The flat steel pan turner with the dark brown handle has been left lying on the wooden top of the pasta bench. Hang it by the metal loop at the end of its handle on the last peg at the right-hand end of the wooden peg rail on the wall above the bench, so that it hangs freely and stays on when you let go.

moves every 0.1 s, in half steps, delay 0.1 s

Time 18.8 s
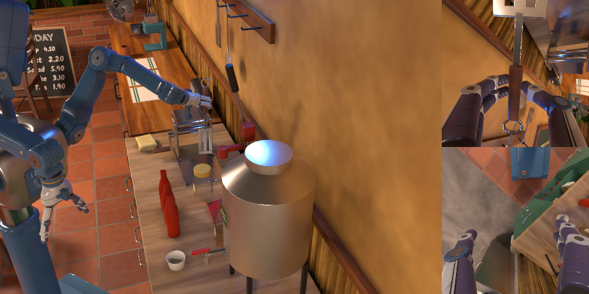C532 R381718497500600500550500587126t500425646i512574647m488574647e306653540 L479713674553554566415529544015t500516644i512484646m488484646e375662678

L543410517531522489500
L543412517531522491500
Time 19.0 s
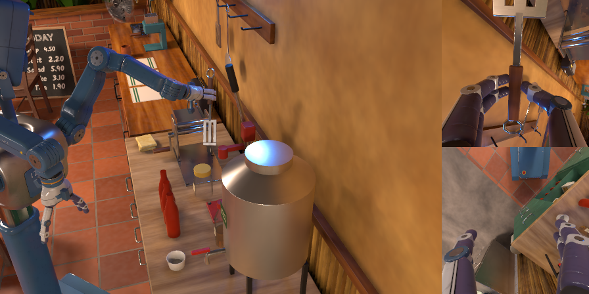C532 R381718497500600500550500587126t500425646i512574647m488574647e306653540 L484704675560544567420526554015t500516644i512484646m488484646e374661677

L543410517531522489500
L542414514531522489500
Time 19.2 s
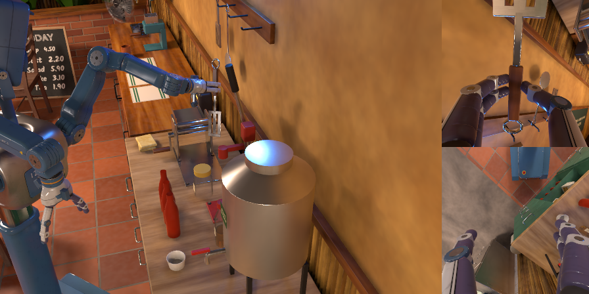C532 R381718497500600500550500587126t500425646i512574647m488574647e306653540 L490694676566535566425522563015t500516644i512484646m488484646e374661677

L542414514531522489500
L541414516531522491500
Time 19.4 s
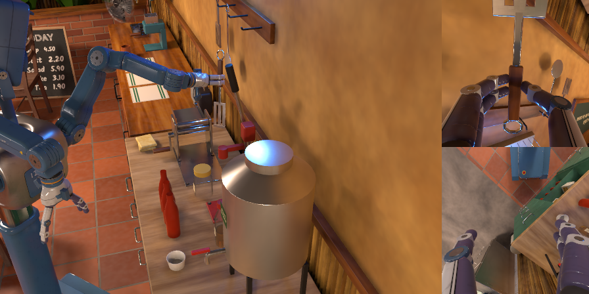C532 R381718497500600500550500587126t500425646i512574647m488574647e306653540 L495685677572525564431518570015t500516644i512484646m488484646e374661677

L539416516529522491500
L534422514529522491500
